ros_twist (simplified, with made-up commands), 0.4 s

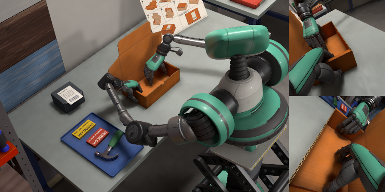R 577 -101 805, 0 0 -100, 10 99 0, 84, tips 17 -16 121, 22 93 128, 5 72 126, -12 68 121, -28 75 109. L 546 76 813, -24 -10 -96, -1 99 -10, 5, tips 15 -38 124, 20 -58 125, 4 -58 125, -12 -59 121, -28 -63 109. Base. Camera -429 963 2140, 51 -49 -70, -74 -67 -6

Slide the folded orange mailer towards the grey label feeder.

right_twist: {linear: {x: 0.000, y: 0.000, z: 0.000}, angular: {x: 0.00, y: 0.00, z: 0.00}}
right_gripper: {position: 0.086}
right_thumb: {thumb_x: 0.000, thumb_y: 0.000, thumb_z: 0.000}
right_index: {index_x: 0.000, index_y: 0.000, index_z: 0.000}
right_middle: {middle_x: 0.000, middle_y: 0.000, middle_z: 0.000}
right_ring: {ring_x: 0.000, ring_y: 0.000, ring_z: 0.000}
right_little: {little_x: 0.000, little_y: 0.000, little_z: 0.000}
left_twist: {linear: {x: 0.000, y: 0.000, z: 0.000}, angular: {x: 0.00, y: 0.00, z: 0.00}}
left_gripper: {position: 0.000}
left_thumb: {thumb_x: 0.002, thumb_y: 0.003, thumb_z: 0.002}
left_index: {index_x: 0.000, index_y: 0.000, index_z: 0.000}
left_middle: {middle_x: -0.001, middle_y: 0.003, middle_z: -0.001}
left_ring: {ring_x: 0.000, ring_y: 0.000, ring_z: 0.000}
left_little: {little_x: 0.000, little_y: 0.000, little_z: 0.000}
cmd_vel: {linear: {x: 0.071, y: 0.031}, angular: {z: 0.021}}
